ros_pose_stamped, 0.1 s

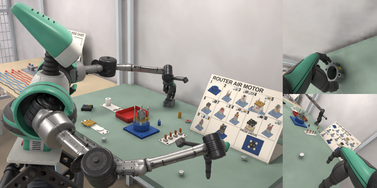R 611 -300 122, 14 30 -95, 40 86 33, 80, tips 15 -12 123, 21 60 125, 4 106 125, -13 107 122, -28 103 103. L 638 515 45, -13 6 -99, -47 -88 1, 71, tips 15 -4 124, 24 -90 125, 6 -90 125, -10 -40 66, -21 -39 59. Base. Camera 251 -1223 722, 12 93 -34, 99 -12 1
right_pose: {position: {x: 0.6112, y: -0.2997, z: 0.1219}, orientation: {x: 0.212, y: 0.963, z: 0.161, w: 0.035}}
right_gripper: {position: 0.0803}
right_thumb: {thumb_x: 0.0155, thumb_y: -0.0124, thumb_z: 0.1229}
right_index: {index_x: 0.0208, index_y: 0.0597, index_z: 0.1251}
right_middle: {middle_x: 0.0035, middle_y: 0.1060, middle_z: 0.1253}
right_ring: {ring_x: -0.0130, ring_y: 0.1073, ring_z: 0.1219}
right_little: {little_x: -0.0277, little_y: 0.1030, little_z: 0.1030}
left_pose: {position: {x: 0.6383, y: 0.5149, z: 0.0449}, orientation: {x: -0.967, y: 0.242, z: 0.073, w: 0.014}}
left_gripper: {position: 0.0714}
left_thumb: {thumb_x: 0.0154, thumb_y: -0.0038, thumb_z: 0.1241}
left_index: {index_x: 0.0239, index_y: -0.0901, index_z: 0.1251}
left_middle: {middle_x: 0.0059, middle_y: -0.0904, middle_z: 0.1253}
left_ring: {ring_x: -0.0096, ring_y: -0.0401, ring_z: 0.0660}
left_little: {little_x: -0.0210, little_y: -0.0392, little_z: 0.0592}
base: {forward: 0.0000, left: 0.0000, turn_left: 0.000}

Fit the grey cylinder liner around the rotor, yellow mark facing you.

right_pose: {position: {x: 0.6111, y: -0.3000, z: 0.1219}, orientation: {x: 0.212, y: 0.963, z: 0.161, w: 0.035}}
right_gripper: {position: 0.0805}
right_thumb: {thumb_x: 0.0155, thumb_y: -0.0125, thumb_z: 0.1231}
right_index: {index_x: 0.0205, index_y: 0.0600, index_z: 0.1258}
right_middle: {middle_x: 0.0036, middle_y: 0.1062, middle_z: 0.1253}
right_little: {little_x: -0.0280, little_y: 0.1046, little_z: 0.1026}
left_pose: {position: {x: 0.6387, y: 0.5139, z: 0.0372}, orientation: {x: -0.968, y: 0.242, z: 0.072, w: 0.015}}
left_gripper: {position: 0.0718}
left_thumb: {thumb_x: 0.0155, thumb_y: -0.0036, thumb_z: 0.1240}
left_index: {index_x: 0.0239, index_y: -0.0903, index_z: 0.1251}
left_middle: {middle_x: 0.0058, middle_y: -0.0906, middle_z: 0.1253}
left_ring: {ring_x: -0.0096, ring_y: -0.0393, ring_z: 0.0658}
left_little: {little_x: -0.0208, little_y: -0.0392, little_z: 0.0593}
base: {forward: 0.0001, left: -0.0001, turn_left: 0.000}
